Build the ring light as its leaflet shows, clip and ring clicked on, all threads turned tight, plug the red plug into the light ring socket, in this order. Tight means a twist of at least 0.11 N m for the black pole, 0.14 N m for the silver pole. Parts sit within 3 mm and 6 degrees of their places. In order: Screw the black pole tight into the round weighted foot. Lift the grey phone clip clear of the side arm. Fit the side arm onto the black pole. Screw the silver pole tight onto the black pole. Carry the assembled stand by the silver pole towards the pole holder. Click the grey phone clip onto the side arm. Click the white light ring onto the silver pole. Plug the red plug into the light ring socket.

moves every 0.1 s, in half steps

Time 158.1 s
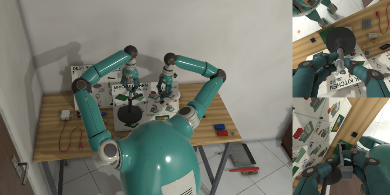C542 R532784571486598484565497424000t500493645i512508646m488508646e611753579 L485761557499600499404499529005t500511645i512487645m488491646e433723511

B507506512
B507506511
B506505510
L502496499 B505504508
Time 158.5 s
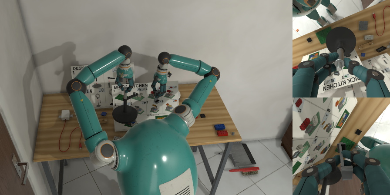C542 R525784572487598483568496426000t500493645i512508646m488508646e603753583 L479761557499600499403500525005t500511645i512487645m488491646e427723509

B504503506
B502502504
hold
hold
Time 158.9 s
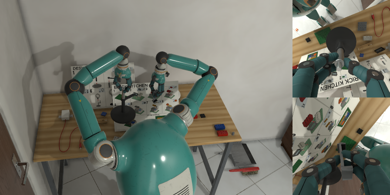C542 R523784572487598483568496427000t500493645i512508646m488508646e600753584 L477761557499600499403499524005t500511645i512487645m488491646e426723508

B501500501
hold
B501501502
B501502502
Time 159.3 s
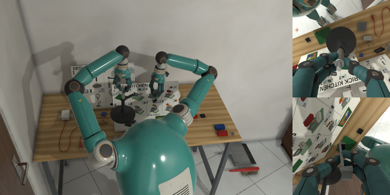C542 R522784573487598483569496427000t500493645i512508646m488508646e600753585 L476761557499600499403499524005t500511645i512487645m488491646e425723508

B502502502
B502501503
B502501504
B502502504
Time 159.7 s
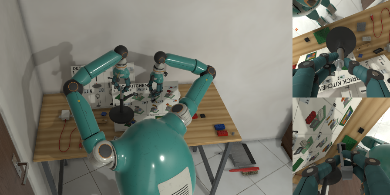C542 R520784573487598483569497428000t500493645i512508646m488508646e598753586 L474761557499600499403499523005t500511645i512487645m488491646e424723508

B503502504
B503502504
B503503505
B503503505
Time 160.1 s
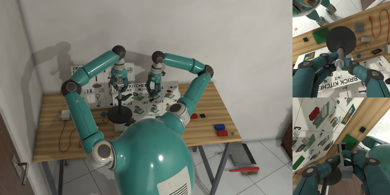C542 R517784573487598483570497429000t500493645i512508646m488508646e595753587 L471761557499600499402499522005t500511645i512487645m488491646e422723507

B503503505
Li500531481m500518492 B503503506
B503503506
B504503506
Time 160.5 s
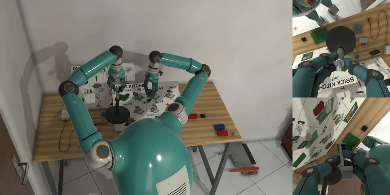C542 R514784574488598483572497430000t500493645i512508646m488508646e591753589 L468761556499600499402499520005t500511645i512487645m488491646e419723506

B504503507
B504503507
B504503507
B504503507
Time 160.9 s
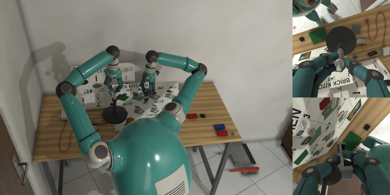C542 R509784574488598482573497432000t500493645i512508646m488508646e586753591 L464761556499600499402499518005t500511645i512487645m488491646e417723504

B504504507
B504504506
B504503507
Ri500478488m500476486 B504503507
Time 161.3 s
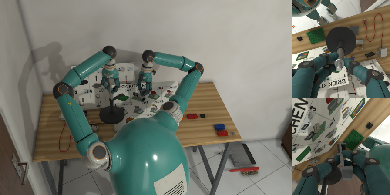C542 R505784575489598482575497433000t500493645i512508646m488508646e581753593 L460761555499600499401500516005t500511645i512487645m488491646e414723503

B504503507
B504504506
B504504507
B504503507
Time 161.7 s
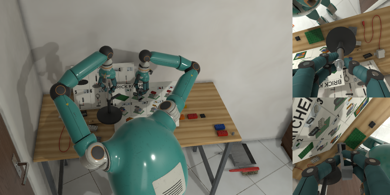C542 R500784575489598482576497435000t500493645i512508646m488508646e576753595 L456761554499600499401500514005t500511645i512487645m488491646e411723501

B504503506
B504503506
B503503506
B503503505
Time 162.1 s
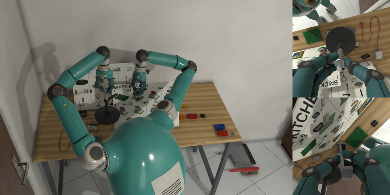C542 R496784575489598482577496436000t500493645i512508646m488508646e572753597 L452761554499600499401500512005t500511645i512487645m488491646e408723499

B503502505
B503502505
B503502505
B503502504
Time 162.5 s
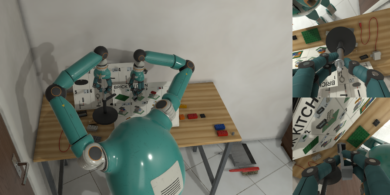C542 R493784575490598481578497438000t500493645i512508646m488508646e568753598 L450761554499600499401499510005t500511645i512487645m488491646e406723498

B502502504
B502502503
B502502503
B502501503
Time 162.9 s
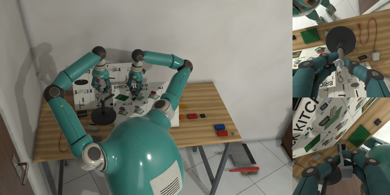C542 R491784575490598481579497438000t500493645i512508646m488508646e566753599 L448761553499600499400499509005t500511645i512487645m488491646e405723497

hold
B501501501
B501501501
hold
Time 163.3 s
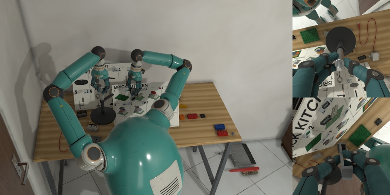C542 R490784575490598481579497439000t500493645i512508646m488508646e565753599 L447761553499600499400499509005t500511645i512487645m488491646e404723497

hold
B500501502
B502502504
B504503506
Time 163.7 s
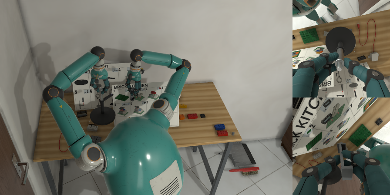C542 R489783575490598481579497439000t500493645i512508646m488508646e563753599 L446761552499600499400499508005t500511645i512487645m488491646e403723497

B505504508
B506505510
B507506511
B507506512
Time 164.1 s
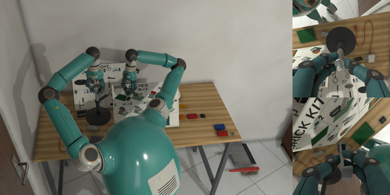C542 R482784575491598481581497442000t500493645i512508646m488508646e556753602 L439761551499600499400499505005t500511645i512487645m488491646e399723494

B507506513
B507506513
B507506512
B506506510
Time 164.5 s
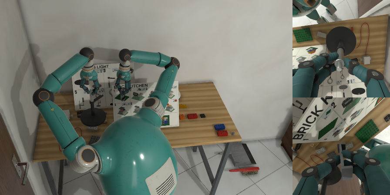C542 R474784575491598481583496445000t500493645i512508646m488508646e547753604 L432761549499600499400499501005t500511645i512487645m488491646e394723490

B505505509
B504503507
B503502504
hold
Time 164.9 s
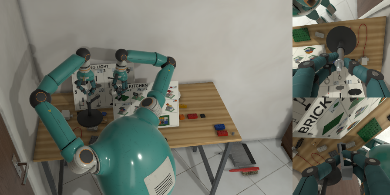C542 R470784575492598480584496446000t500493645i512508646m488508646e542753605 L429761548499600499400499499005t500511645i512487645m488491646e392723488

B500500501
B500500501
B501501502
B502501502
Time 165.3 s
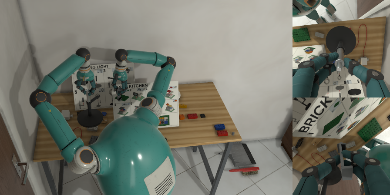C542 R470784574492598480585497447000t500493645i512508646m488508646e541753605 L429761548499600499400499499005t500511645i512487645m488491646e391723488

B502502503
B502502504
B502502504
B503502505
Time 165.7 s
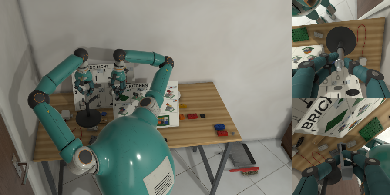C542 R467784574492598480585497448000t500493645i512508646m488508646e539753606 L426761547499600499400499498005t500511645i512487645m488491646e390723487

B503503505
B504503506
B504503506
B504503506
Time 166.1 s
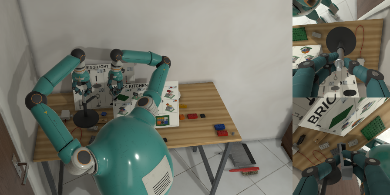C542 R463784574492598480586497449000t500493645i512508646m488508646e534753607 L423761546500600499400499496005t500511645i512487645m488491646e388723485

B504503506
B504503507
B504503507
B504504507
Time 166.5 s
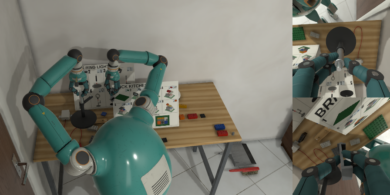C542 R459784573493598480587497451000t500493645i512508646m488508646e530753608 L419761545500600499400499494005t500511645i512487645m488491646e385723483

B504504506
B503503506
B503503506
B504503506
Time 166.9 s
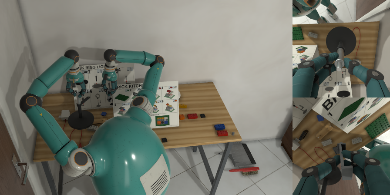C542 R455784573493598480588497453000t500493645i512508646m488508646e525753608 L416761543499600499400499492005t500511645i512487645m488491646e383723481

B504503506
B503502505
B502502505
B502502504
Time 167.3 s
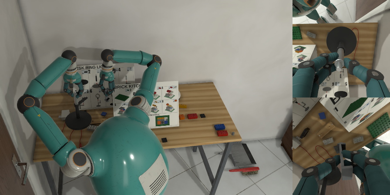C542 R452784572493598480589497454000t500493645i512508646m488508646e521753609 L413761542500600499400499491005t500511645i512487645m488491646e381723480

B502502503
B502501503
B501501502
B501501501
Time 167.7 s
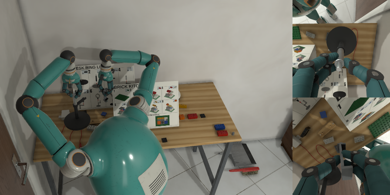C542 R450784572494598480589496455000t500493645i512508646m488508646e519753609 L412761542500600499401499490005t500511645i512487645m488491646e380723479

hold
hold
hold
hold
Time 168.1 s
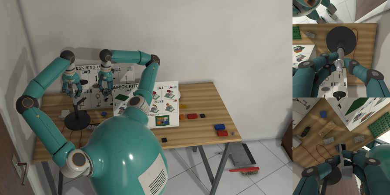C542 R450784572494598480589497455000t500493645i512508646m488508646e518753609 L412761542500600499401499490005t500511645i512487645m488491646e380723479

hold
hold
hold
hold
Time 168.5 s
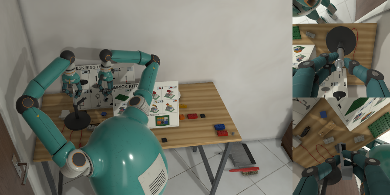C542 R450784572494598480589497455000t500493645i512508646m488508646e518753609 L412761542500600499401499490005t500511645i512487645m488491646e380723479

hold
hold
hold
hold
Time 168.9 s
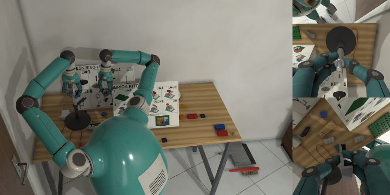C542 R450784572494598480589497455000t500493645i512508646m488508646e518753609 L412761542500600499401499490005t500511645i512487645m488491646e380723479

hold
hold
hold
hold
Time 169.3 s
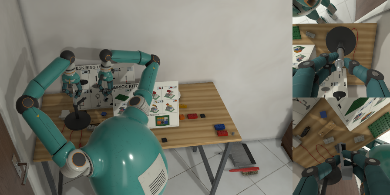C542 R450784572494598480589497455000t500493645i512508646m488508646e518753609 L412761542500600499401499490005t500511645i512487645m488491646e380723479

hold
hold
L491500505
L480504510
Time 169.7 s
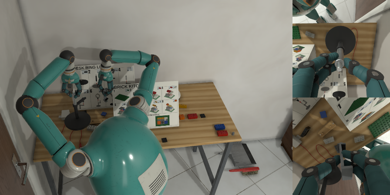C542 R450784572493598480589497455000t500493645i512508646m488508646e518753609 L410761542500600499401500490005t500511645i512487645m488491646e380723479

L470508516
L460510520
L454516524
L449518528500502500500
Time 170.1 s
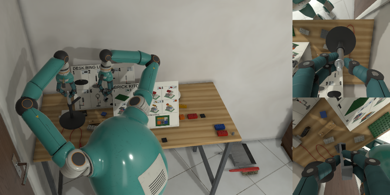C542 R450784572494598480589497455000t500493645i512508646m488508646e518753609 L401765547500600498401500490005t500511645i512487645m488491646e378727480

L447520529502504499500e493518509
L447522529502504499500e494518507
L449522528500504500500e498520511
L449524528500504500500e499522513
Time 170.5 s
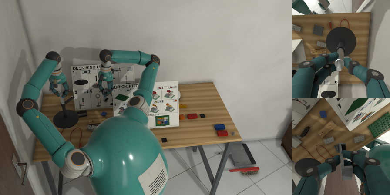C542 R450784572494598480589496455000t500493645i512508646m488508646e518753609 L389771553500600499400500493005t500511645i512487645m488491646e376732483

L449522530503504501500e499522513
L451524528502504499500e501522519
L451524529502506499500e505522518
L451528529e506526521
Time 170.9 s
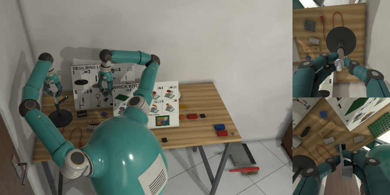C542 R450784572494598480589497455000t500493645i512508646m488508646e518753609 L379776559501600500400501497005t500511645i512487645m488491646e377737487

L452530527500504500500e507524523
L452532527500504500500e511522524
L454534526502504499500
L455536524500504500500
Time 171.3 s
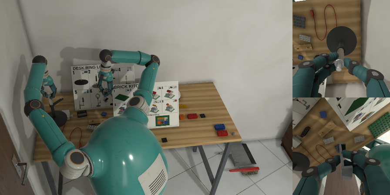C542 R450784572494598480589496455000t500493645i512508646m488508646e518753609 L367786566502600500400502500005t500511645i512487645m488491646e379744493

L458536518501504502500
L465542514
L471538507
L482532503
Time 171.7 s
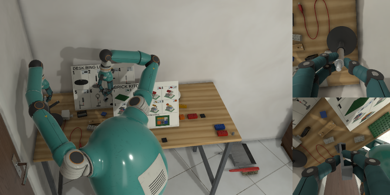C542 R450784572494598480589497455000t500493645i512508646m488508646e518753609 L359795568501600500400501501005t500511645i512487645m488491646e381750498

L489524498
L493516498502500499500
L497506497
hold
